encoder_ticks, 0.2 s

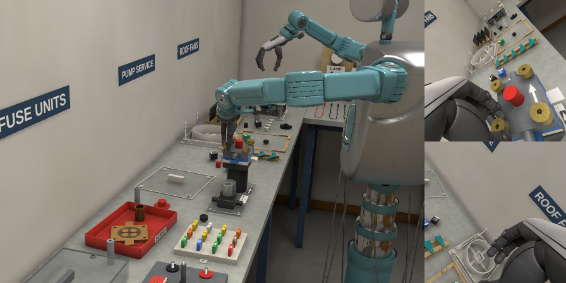R joints 81 74 -50 114 81 -81 24, 473 -339 345, 1 0 -100, 97 26 0, 36, tips 14 21 124, 24 72 125, 6 73 125. L joints 101 51 -108 92 116 -45 -40, 515 199 176, -1 0 -100, -36 93 0, 15, tips 16 -32 124, 24 -61 125, 7 -63 125. Torso joints 331. Base. Camera 190 1695 699, 23 -92 -32, -97 -26 4
2970,2884,1477,3350,2972,1128,2317,36,14,21,124,24,72,125,6,73,125,3193,2626,824,3098,3372,1533,1588,15,16,-32,124,24,-61,125,7,-63,125,331,0,0,2048

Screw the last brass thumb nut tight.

2970,2883,1477,3349,2971,1128,2317,36,15,21,124,24,73,125,6,73,125,3165,2608,862,3046,3421,1470,1470,0,15,-55,115,22,-51,122,6,-50,119,331,0,0,2048
